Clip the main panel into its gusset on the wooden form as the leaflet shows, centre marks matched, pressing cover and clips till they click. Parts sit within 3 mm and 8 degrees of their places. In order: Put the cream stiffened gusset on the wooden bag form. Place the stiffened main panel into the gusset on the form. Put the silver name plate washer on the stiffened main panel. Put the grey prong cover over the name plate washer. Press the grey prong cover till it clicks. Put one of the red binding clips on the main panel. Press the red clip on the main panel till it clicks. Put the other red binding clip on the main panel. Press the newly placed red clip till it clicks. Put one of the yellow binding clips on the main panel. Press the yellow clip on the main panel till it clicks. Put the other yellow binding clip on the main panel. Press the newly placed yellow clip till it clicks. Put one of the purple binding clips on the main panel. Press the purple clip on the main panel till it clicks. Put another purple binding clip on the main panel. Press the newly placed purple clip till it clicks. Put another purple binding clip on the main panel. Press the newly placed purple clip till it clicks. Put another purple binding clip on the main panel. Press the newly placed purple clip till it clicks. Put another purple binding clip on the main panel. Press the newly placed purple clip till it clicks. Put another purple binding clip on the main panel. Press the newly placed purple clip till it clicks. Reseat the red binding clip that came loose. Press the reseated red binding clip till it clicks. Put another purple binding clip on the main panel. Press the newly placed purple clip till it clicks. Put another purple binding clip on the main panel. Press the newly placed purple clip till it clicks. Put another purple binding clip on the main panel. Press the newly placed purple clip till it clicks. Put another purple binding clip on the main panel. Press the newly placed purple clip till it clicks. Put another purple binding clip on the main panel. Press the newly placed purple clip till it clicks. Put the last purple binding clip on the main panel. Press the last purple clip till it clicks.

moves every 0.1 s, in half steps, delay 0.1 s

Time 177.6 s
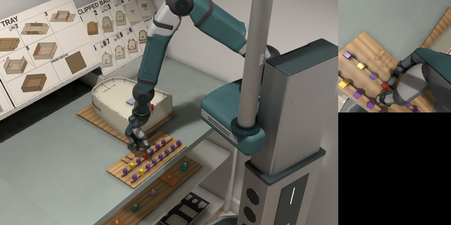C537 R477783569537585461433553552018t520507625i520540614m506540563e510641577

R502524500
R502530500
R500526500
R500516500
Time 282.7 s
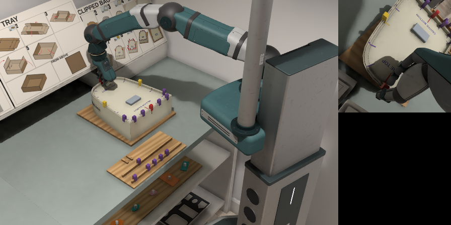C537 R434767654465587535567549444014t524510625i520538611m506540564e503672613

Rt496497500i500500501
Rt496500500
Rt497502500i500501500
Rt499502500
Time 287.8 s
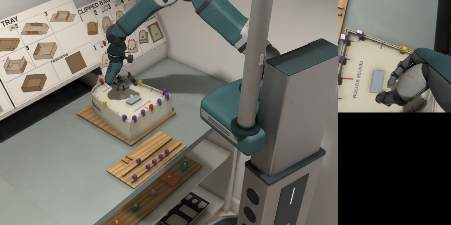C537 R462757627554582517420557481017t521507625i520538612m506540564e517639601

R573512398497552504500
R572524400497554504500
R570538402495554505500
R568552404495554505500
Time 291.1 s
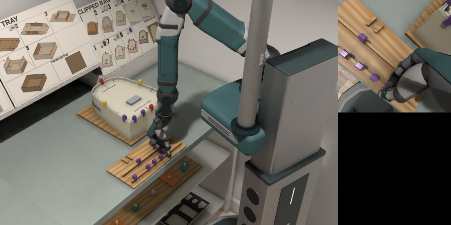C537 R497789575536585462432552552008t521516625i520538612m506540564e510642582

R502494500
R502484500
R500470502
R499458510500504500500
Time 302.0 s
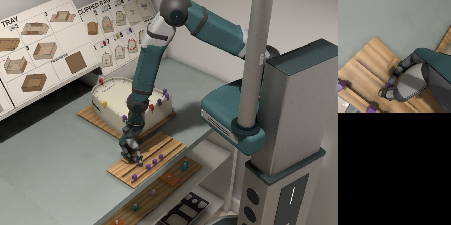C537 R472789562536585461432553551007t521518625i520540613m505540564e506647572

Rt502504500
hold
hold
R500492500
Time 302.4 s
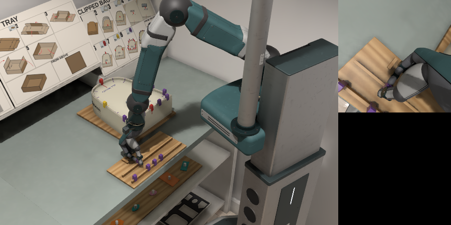C537 R472789562536585461432553551008t522517626i520540613m505540564e506647572

R500482502
R500468502
R497458506500494500500
R479444523504472499500t498501500i500498499
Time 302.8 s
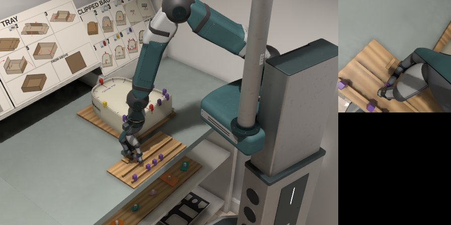C537 R472785563536585461432552551007t523518626i520539613m505540564e508644573

R461434543508446497500t496501499i500497498
R449422559510428497500t496500499i500496497
R446418566510420497500t497501499
R445424572510414497500t500503500i500496497
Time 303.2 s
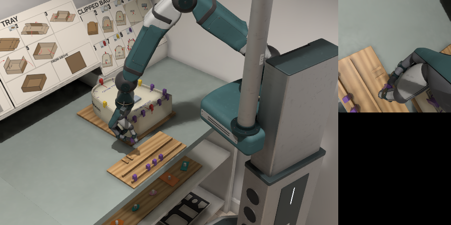C537 R464770573549586483417551523008t519516625i520538612m505540564e513638577

R443440576510412497500t502506500
R440464584509412495500i500498498
R443488588509412495500
R450508583507420495500
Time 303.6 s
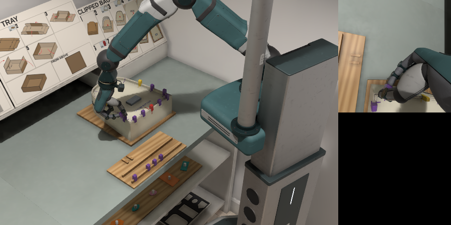C537 R453760591550584521420554474007t520516625i520538612m505540564e513638583

R459518572506432497500
R474524548504458499500
R489526524502482500500
R497518506
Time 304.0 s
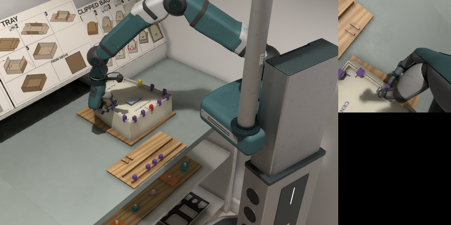C537 R445763604539582542437557447007t520517625i520538612m505540564e507646588

hold
hold
R502500500
hold
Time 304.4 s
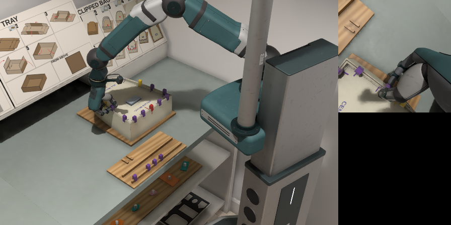C537 R445765605539582542437557446007t520517625i520538612m505540564e506648589

R502500502500504500500
R502500502500508500500
R504502499500510500500
R504504499500510500500
R502508500
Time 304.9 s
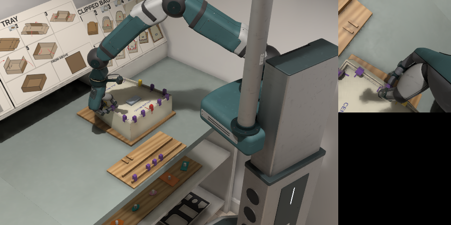C537 R445765605540582540435557449007t520517625i520538612m505540564e506648589

R502512502
R502514502
R502510502
R502506502
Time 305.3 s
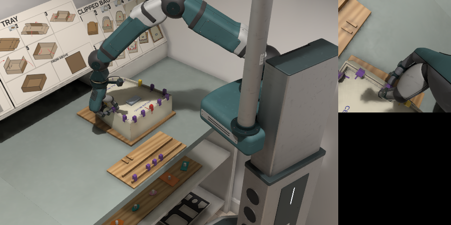C537 R446767605542582539434557451007t520517625i520538612m505540564e506649589

hold
R500500500
hold
Rt503492500i500499500
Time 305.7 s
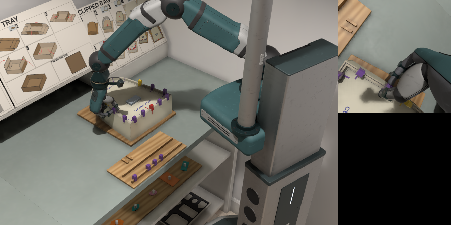C537 R446768605541582539434556451007t520517625i520538612m505540564e506649589

Rt504490499
Rt504490499
R500500500500502500500t501492499
Rt498497500i500501500
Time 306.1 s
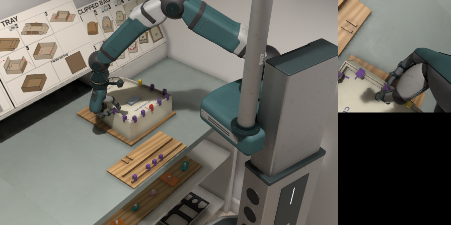C537 R446768605541582539434556451016t524508625i520537612m505540564e506649589

Rt497500500
hold
Rt498502500
hold
Rt499502500
hold
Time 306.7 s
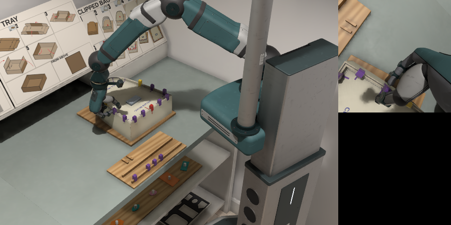C537 R446768605542582538433556451018t521506625i520538612m505540564e506649589

hold
R500488500t500501500
R500476500
R511466505500496498500
R528466514499494496500
R548476526499492492500
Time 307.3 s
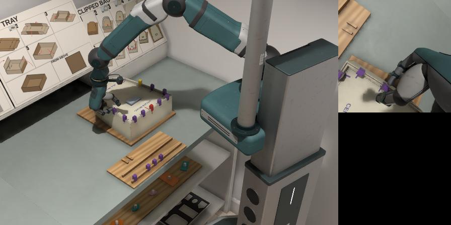C537 R447764605542582539434557451016t521508624i520538612m505540564e507647589

R559490533499490490500
R548504526499490492500
R528510516499494496500
R513516506
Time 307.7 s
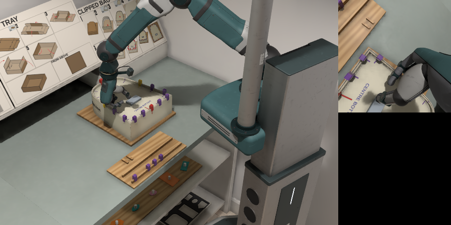C537 R457761611543580541440559446016t521508624i520538612m505540564e512642592

R504518503
R502518500
R500514500
R502516500m500501500
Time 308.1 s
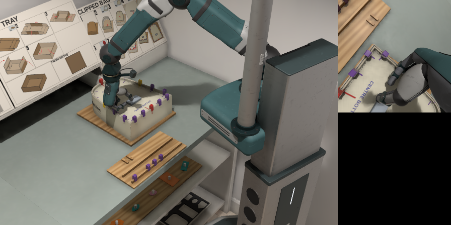C537 R458765612543580541441560445016t521508624i520538612m505540564e511643593

R502520500500500498500m500502502
R504522499m500504504
R506524501m500504506
hold
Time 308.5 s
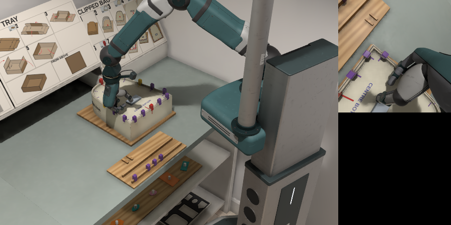C537 R458766611542581542441559446016t521508624i520538612m505539560e510643593

Rm500503507
R506524503m500502508
hold
R506522503m499500503
R506518503m499501502
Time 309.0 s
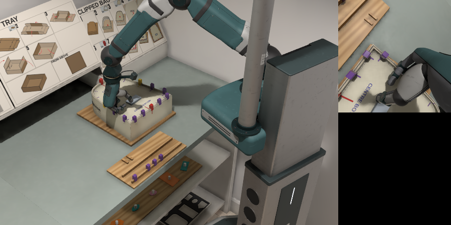C537 R458766611541581542440559446015t521508624i520538612m506538561e510643593

R506512503m499502501
R508506503m500502501
R508500503m500502501
R506494501m501502501
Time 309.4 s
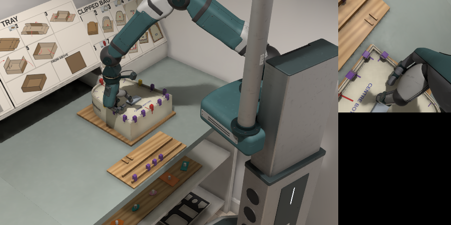C537 R458766611542581542440559446015t521508624i520538612m505538560e511643593

R504488499m501502502
R505476493500506498500m501501502
R512468482500516500500m500500503
R531476458501538504500
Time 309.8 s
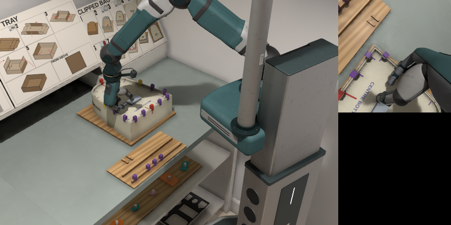C537 R459763611544580541441560446016t521508624i520538612m506540562e512642592

R551490431501560506500
R564498417499574506500
R567500413497578506500
R571510414495582507500
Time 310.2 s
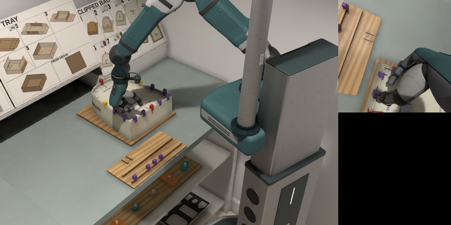C537 R468760598553582522423557472016t521508624i520538612m506540564e518633587

R572526416495584507500
R569554424493586507500
R562574435491582507500
R555582446491574505500
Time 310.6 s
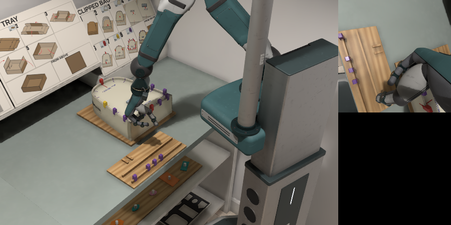C537 R481764581553585491416553513016t521508624i520538612m506540564e522628581

R545576456493564505500
R528560470495540505500
R512540486498518502500
R504520497
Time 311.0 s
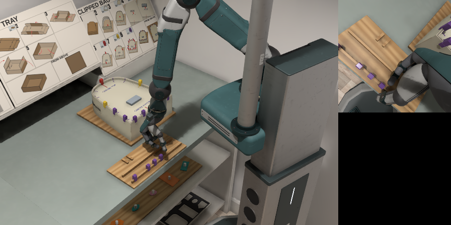C537 R491781569537585462431552550016t521508624i520538612m506540564e514636577

hold
hold
R500500500
R500502500
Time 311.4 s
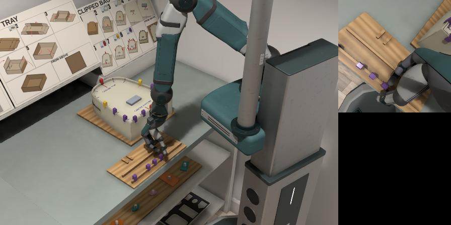C537 R492784569536585461432552552016t521508624i520538612m506540564e513638577

R500510498500500500500
R499520496
R500526498
R500526500
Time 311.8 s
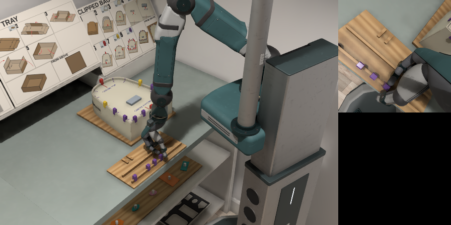C537 R492787568536585461432552552016t521508624i520538612m506540564e511640576

hold
hold
R500500500
hold
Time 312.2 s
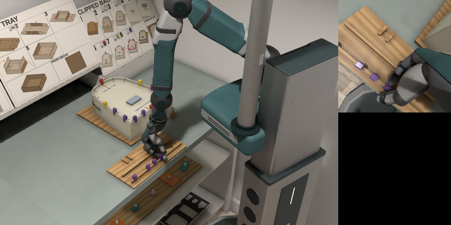C537 R492789568536585461432552552016t521508624i520538612m506540564e509643576

Rt500508500
hold
Rt500508500
Rt500507500
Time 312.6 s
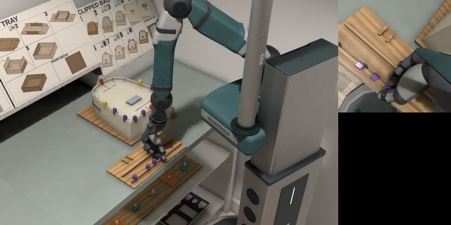C537 R492789568536585461432552552010t521514625i520538612m506540564e509643576

Rt499505500i500499500
Rt500504501i500498500
Rt501504500
Rt502504501i500497499
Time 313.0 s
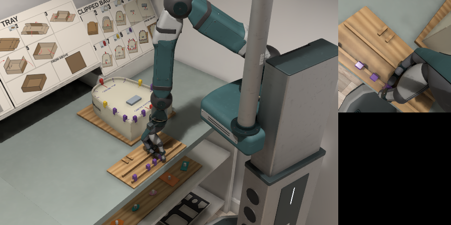C537 R492789568536585461432552552009t520515625i520538612m506540564e509643576

R502502500i500497498
Rt502505500
hold
hold
R502492500
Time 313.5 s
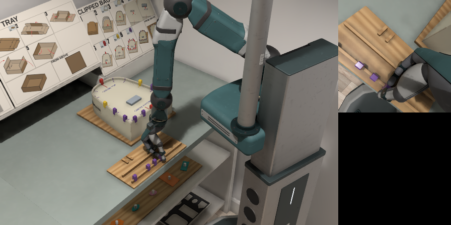C537 R492789568536585461432552552009t521515626i520538612m506540564e509643576

R500482500
R501468504
R497456510500504500500
R491442536500514500500t498504499i500500499
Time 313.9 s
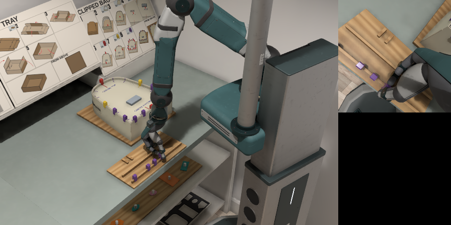C537 R492786568536585461432552552008t522516626i520538613m506540564e511640576

R482434563500526498500t497504499
R477424584499534496500t497505499i500501499
R474418594497538496500i500499499
R471420603497540496500t501505500i500497498
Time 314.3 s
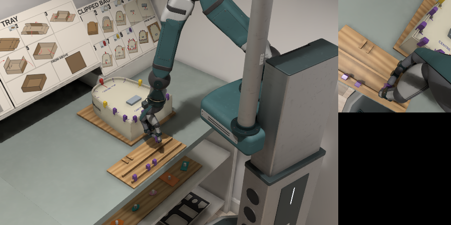C537 R488772579530584455442553562007t520518625i520540612m506540564e521630583

R470428609497540496500
R467442615497540496500
R466454622498542498500
R464472624498542498500
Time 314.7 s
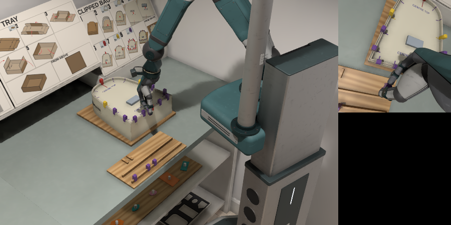C537 R483758598519583448460555574007t520518625i520540612m506540564e532623592

R464486626498542498500
R462498626498540498500
R462504626498540498500
R462512626498540498500
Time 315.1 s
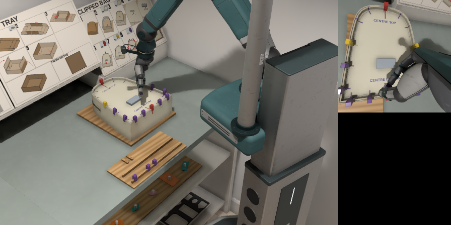C537 R474753626502582443487557581007t521518625i520540612m506540564e531628603

R462520624498540498500
R463528620498540498500
R463532616498540500500
R466534607500538500500
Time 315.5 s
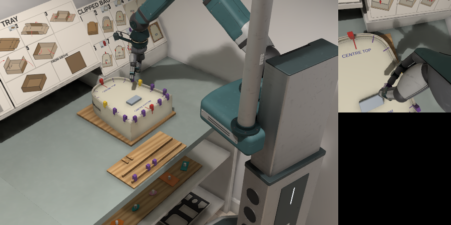C537 R466756651487581443512559580007t521518625i520540612m506540564e525639616

R472534590500532500500
R481534557500520500500
R489532526
R497520508502504502500
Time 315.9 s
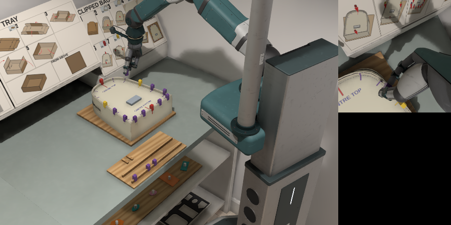C537 R460762669476580445529559575007t521518625i520540612m506540564e521653626

hold
R500500500
hold
hold
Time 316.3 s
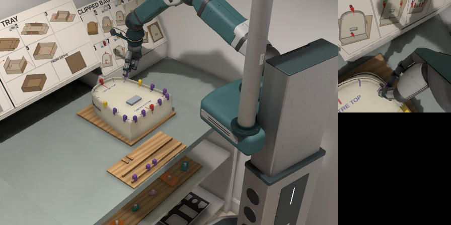C537 R459766671474580447530559575007t521518625i520540612m506540564e521655627

hold
R502504500500504500500
R502506498500510500500
R502508498500512500500
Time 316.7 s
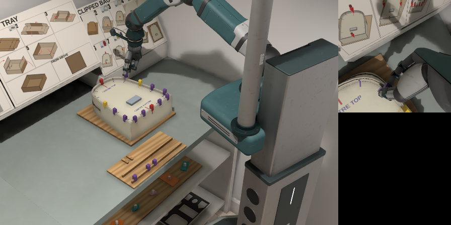C537 R459766671473580447532559574007t521518625i520540612m506540564e521655627

R500508498500510500500
R500510498500506500500
R500508498
R500506498
